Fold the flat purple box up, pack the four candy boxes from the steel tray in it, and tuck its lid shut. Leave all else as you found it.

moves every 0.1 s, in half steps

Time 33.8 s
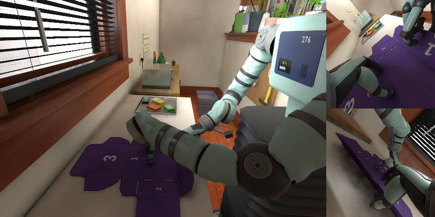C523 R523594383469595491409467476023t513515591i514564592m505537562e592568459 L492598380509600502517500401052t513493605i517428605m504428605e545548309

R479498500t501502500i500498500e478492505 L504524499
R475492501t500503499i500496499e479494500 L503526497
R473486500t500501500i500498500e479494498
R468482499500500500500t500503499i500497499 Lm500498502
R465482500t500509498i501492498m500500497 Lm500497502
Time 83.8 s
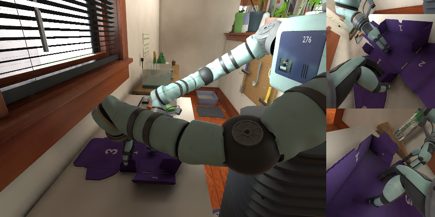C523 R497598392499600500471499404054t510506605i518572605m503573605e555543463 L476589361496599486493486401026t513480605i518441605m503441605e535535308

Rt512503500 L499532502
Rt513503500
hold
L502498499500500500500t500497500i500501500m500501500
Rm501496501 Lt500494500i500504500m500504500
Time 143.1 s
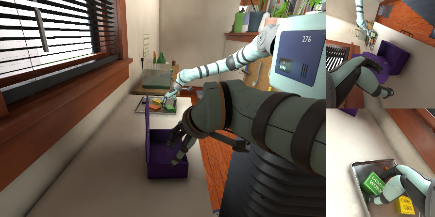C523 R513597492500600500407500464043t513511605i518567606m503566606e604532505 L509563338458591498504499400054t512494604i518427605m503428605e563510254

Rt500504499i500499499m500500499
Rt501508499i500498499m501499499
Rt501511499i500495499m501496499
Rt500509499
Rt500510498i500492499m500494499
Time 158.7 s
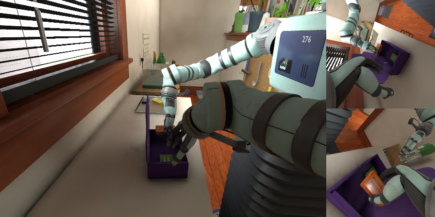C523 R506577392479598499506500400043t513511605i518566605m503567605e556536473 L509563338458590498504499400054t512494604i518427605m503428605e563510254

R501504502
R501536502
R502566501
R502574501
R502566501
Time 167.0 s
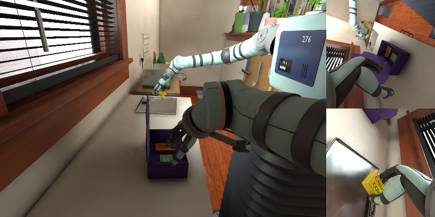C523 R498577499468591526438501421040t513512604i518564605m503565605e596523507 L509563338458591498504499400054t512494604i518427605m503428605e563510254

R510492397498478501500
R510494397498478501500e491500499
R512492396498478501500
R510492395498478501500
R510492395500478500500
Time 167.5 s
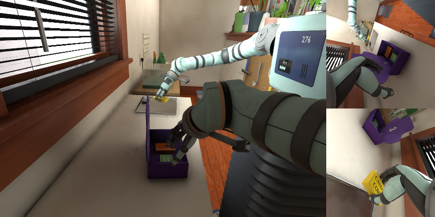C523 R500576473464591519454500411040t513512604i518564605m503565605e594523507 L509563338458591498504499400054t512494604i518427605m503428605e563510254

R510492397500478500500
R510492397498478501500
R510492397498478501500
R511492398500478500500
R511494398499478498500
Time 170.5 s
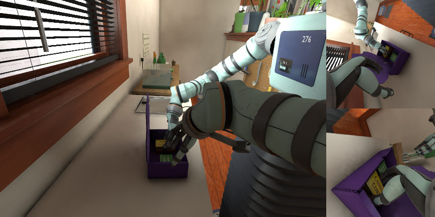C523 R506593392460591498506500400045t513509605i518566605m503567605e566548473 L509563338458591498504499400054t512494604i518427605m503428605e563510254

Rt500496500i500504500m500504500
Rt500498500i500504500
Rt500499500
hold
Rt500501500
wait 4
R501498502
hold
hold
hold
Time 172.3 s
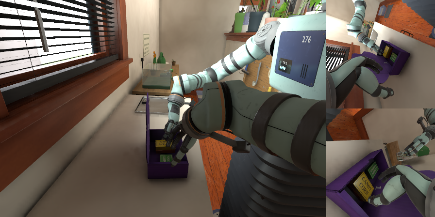C523 R506583393459591498501498400050t513508605i518570605m503571605e565545476 L509563338458591498504499400054t512494604i518427605m503428605e563510254

R498452542485530500500
R499468557485534500500
R497480566485536498500
R498490568485534498500
R498494568485534500500
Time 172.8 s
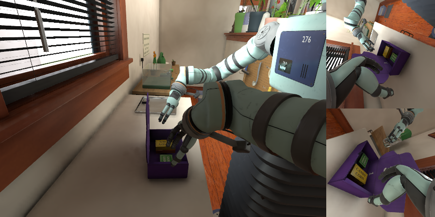C523 R505574408460591498468484407050t513508605i518570605m503571605e576545486 L509563338458591498504499400054t512494604i518427605m503428605e563510254

R497496566485534500500e558516520
R497498566485534500500
R497496566485536500500
R495496564485536500500
R495498564485534500500
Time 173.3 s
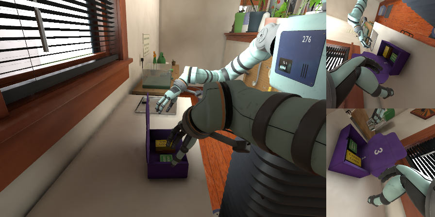C523 R504573426459591498440471425050t513508605i518570605m503571605e591548490 L509563338458591498504499400054t512494604i518427605m503428605e563510254

R492498563487534500500
R490498562487536500500
R490498562485536500500
R487498560485534500500
R487498560485534500500
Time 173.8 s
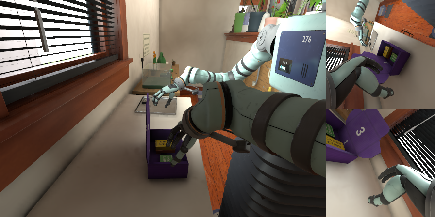C523 R501573443459591498420463453050t513508605i518570605m503571605e601552490 L509563338458591498504499400054t512494604i518427605m503428605e563510254

R485498559487536500500
R484498557487536500500
R483498555485534500500
R483498555486534502500e501528468
R483498555488536502500e497528463
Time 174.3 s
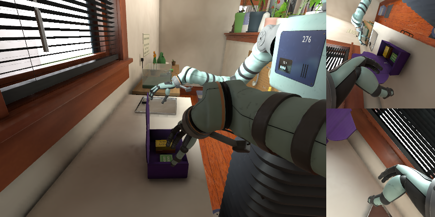C523 R496573459459591499410459487050t513508605i518570605m503571605e604558484 L509563338458591498504499400054t512494604i518427605m503428605e563510254

R483498555487536500500
R483496553487536500500
R483498553487536500500
R483496553485534500500
R482498551485534500500
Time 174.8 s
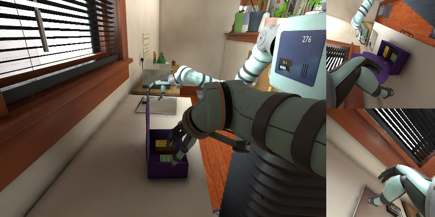C523 R491573475460591500411461523050t513508605i518570605m503571605e600562476 L509563338458591498504499400054t512494604i518427605m503428605e563510254

R484498551487536500500
R484496551487536500500
R484496549487536500500
R485496546487536500500
R485496546487534500500
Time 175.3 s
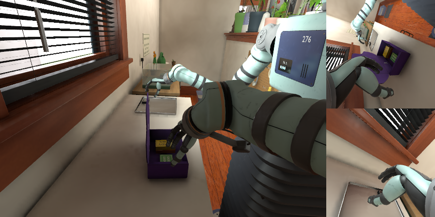C523 R486574489460592501424467556050t513508605i518570605m503571605e592564468 L509563338458591498504499400054t512494604i518427605m503428605e563510254

R485496546487534500500t500497500i500503500m500503500
R485496546487536500500t500492500i500509500m500509500
R484496545487536500500t500486500i500514500m500514500
R484496545487534500500i500511500
R486496542487534500500
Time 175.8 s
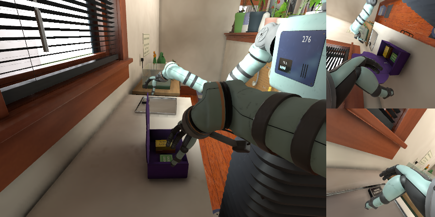C523 R481574502461592501447477581075t512496605i518584606m503583605e580562463 L509563338458591498504499400054t512494604i518427605m503428605e563510254

R488494541487536500500
R487494540487536500500
R487496540487536500500
R488496537487534500500
R490494535487534500500
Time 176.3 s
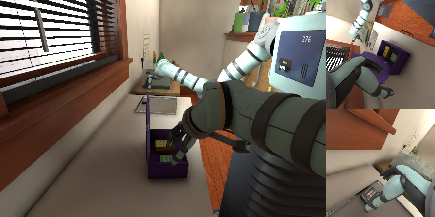C523 R478574513462592501477489597079t513494604i518585605m503585605e567555461 L509563338458591498504499400054t512494604i518427605m503428605e563510254

R489494533487536500500
R490496528487536500500
R494496523487532500500
R498494513494520500500
hold
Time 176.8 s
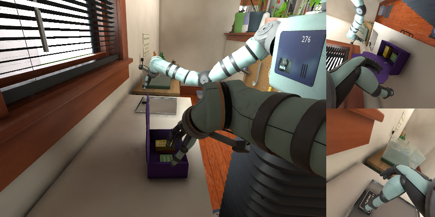C523 R475574520463593502505500600079t513494604i518585605m503585605e557546461 L509563338458591498504499400054t512494604i518427605m503428605e563510254

R502496501
R502496501500500500500
hold
R502502499
R504530499500498500500
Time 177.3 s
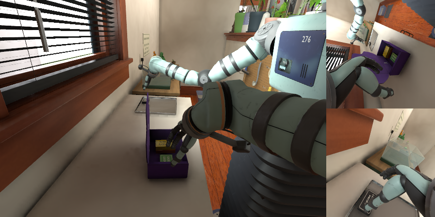C523 R475574520463593502506500600079t513494604i518585605m503585605e556545461 L509563338458591498504499400054t512494604i518427605m503428605e563510254

R504558499
R504570499499496502500
R506572498
R506558498
R504542499
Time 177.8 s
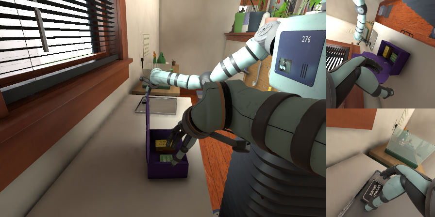C523 R476592520462593501503500600079t513494604i518585605m503585605e559547463 L509563338458591498504499400054t512494604i518427605m503428605e563510254

R502528499
R502516499
R504506499
hold
hold
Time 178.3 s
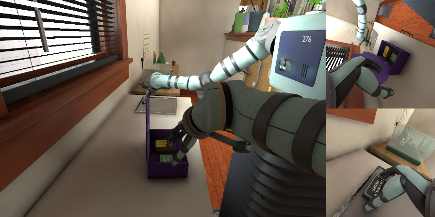C523 R476597520462593501503500600079t513494604i518585605m504585605e559547463 L510563338457590498504499400054t512494604i518427605m503428605e563510254

Rt500503500i500497500m500496501
Rt500508500i500492500m500491500
Rt500511500i500489500m500487501
Rt500511500i500489500
Rt500501500i499500500m499499500
Rt500504501i499498500m499501500
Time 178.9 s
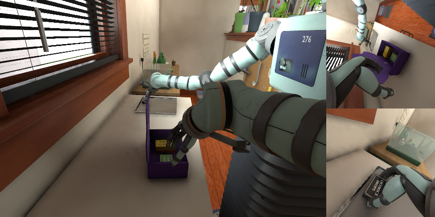C523 R476597520462593501503500600063t513501605i518577606m504578605e559547463 L509563338458590498504499400054t512494604i518427605m503428605e563510254

Rt501509501i499495501m499500500
R502500499m499499500
Rt501510500i500492500m499497500
Rt500509500
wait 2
R502486499
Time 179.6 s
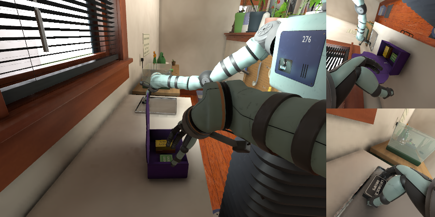C523 R476597520462593501503500600061t512503605i518576605m504577605e559547463 L509563338458591498504499400054t512494604i518427605m503428605e563510254

R501468498
R503434495e505508494
R508410485500498500500e507512488
R517420453500490500500
R527444423500482500500
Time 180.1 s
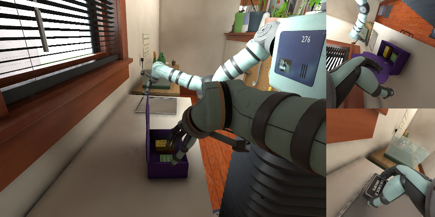C523 R478580512462593499498500600061t512503605i518576605m503577605e561551459 L509563338458591498504499400054t512494604i518427605m503428605e563510254

R535470408500474500500e545552455
R535486402500466500500e559550482
R532492400500462500500e566542503
R532494400499462498500e563534508
R534496400498462499500e557526510
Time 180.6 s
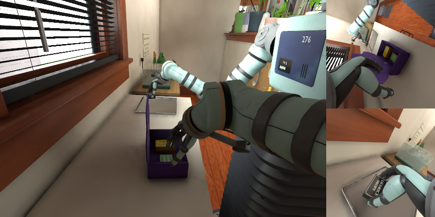C523 R486577488464593490471499596061t512503605i518576605m503577605e577564454 L509563338458591498504499400054t512494604i518427605m503428605e563510254

R534494398498462499500e551522503
R534494398498462499500e547516509
R532494398498462501500e541514504
R532494400498462501500e533514492
R532494398498462499500e528512487
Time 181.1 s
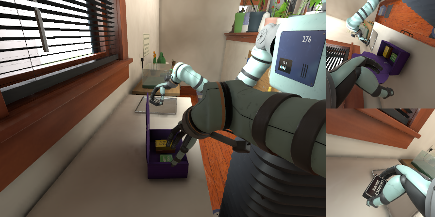C523 R496575458470593477437499578061t512503605i518576605m503577605e589569454 L509563338458591498504499400054t512494604i518427605m503428605e563510254

R532494398498462499500e523506501
R532494398498462499500e517502509
R527496398498462501500e511504501
R523498399500462500500e503504491
R520498395499462498500e495502485
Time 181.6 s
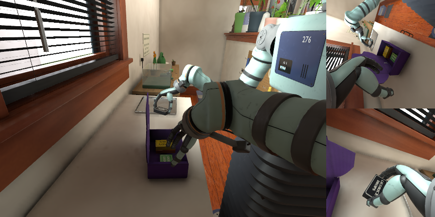C523 R503575429481593468414500551061t512503605i518576605m503577605e594570453 L509563338458591498504499400054t512494604i518427605m503428605e563510254

R515498393498462499500e488498487
R512500394498462501500e477494501
R510502395498462501500e466490506
R508502395498462499500e462490493
R507502393498462499500e459488483
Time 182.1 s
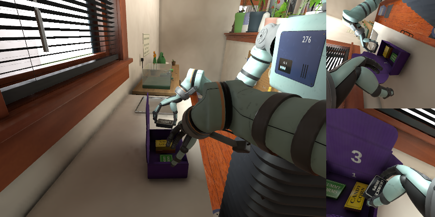C523 R506576400493593463402500519061t512503605i518576605m503577605e588569451 L509563338458591498504499400054t512494604i518427605m503428605e563510254

R507502393498462501500e453484489
R507500393498464501500e446480489
R507500393498474501500e444476480
R508500401498484501500e442472480
R507500439e459480489
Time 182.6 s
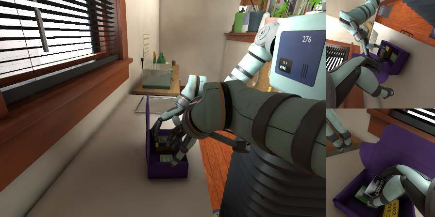C523 R508577373502593463400500495061t512503605i518576605m503577605e574563446 L509563338458591498504499400054t512494604i518427605m503428605e563510254

Rt499509500m501498500e483490499
R502496499
L503496503500500500500
R502502501
R501520502
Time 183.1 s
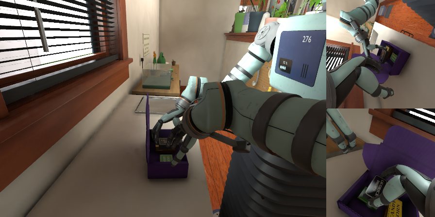C523 R508577372502593462400500495061t511503605i518576605m504577605e572562446 L509563338458591498504500400054t512494604i518427605m503428605e563510254

R501540504
R503554503
R503560503t502509500
R502548501500498500500
R502530501t502507500i500495500
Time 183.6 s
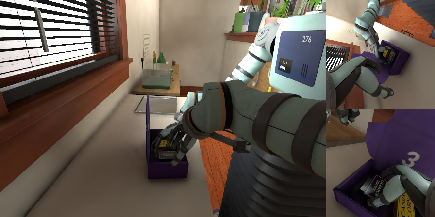C523 R508592372503593462400500494061t512503605i518576605m504577605e576564448 L509563338458591498504500400054t512494604i518427605m503428605e563510254

R503514503t500502500i500498500m500499500
Rt499500500i500501500m500501500
Rt499499500i500501500m500502500
Rt499498500i500502500m500503500
Rt499498500i500502500m500503500
Rt499496500i500504500m500504500
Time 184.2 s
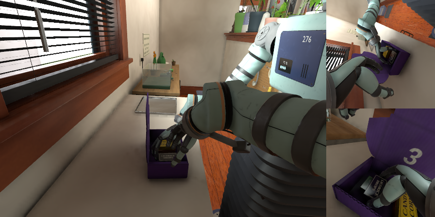C523 R508593372503593462400500494066t511500605i518578605m504580605e576564448 L509563338458591498504500400054t512494604i518427605m503428605e563510254

Rt500497500i500505500
Rt501498500
Rt502499500m499501500
hold
Rt501499500
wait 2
R500476500
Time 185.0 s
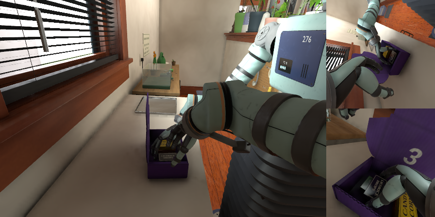C523 R508593372503593463400500494074t512496605i518583605m503583605e576564448 L509563338458591498504500400054t512494604i518427605m503428605e563510254

R500450500
R502424501e480490496
R503410503501498502500t500503500i500497500m500497500e474486496
R502432512505488509500t500508500i500491500m500491500
R498464521509476516500t500505500i500496500m500499500
